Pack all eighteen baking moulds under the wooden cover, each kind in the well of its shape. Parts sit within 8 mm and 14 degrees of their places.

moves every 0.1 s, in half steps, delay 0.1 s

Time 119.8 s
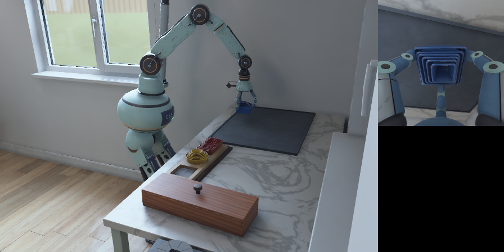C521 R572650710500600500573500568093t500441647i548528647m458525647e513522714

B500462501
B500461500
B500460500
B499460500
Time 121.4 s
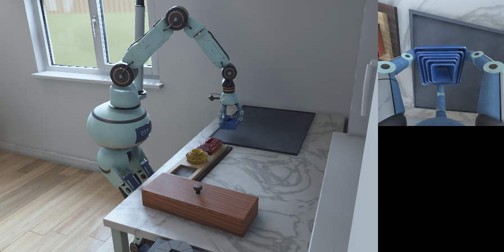C521 R543650652500600500573500569093t500441647i548528647m458524647e484522656

B500475501
B500476501
B500479500
B500482500
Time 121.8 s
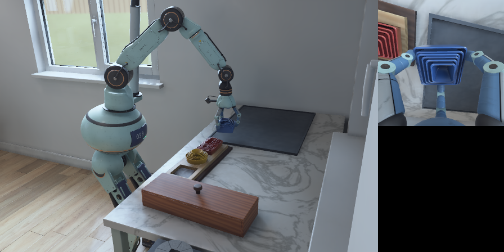C521 R539650642500600500573500569093t500441647i548528647m458524647e480522646

B500485500
B500487500
B500490500
B500493500
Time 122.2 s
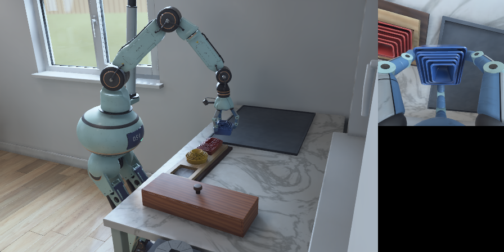C521 R536650636500600500573500569093t500441647i548528647m458524647e477522640

hold
hold
hold
hold
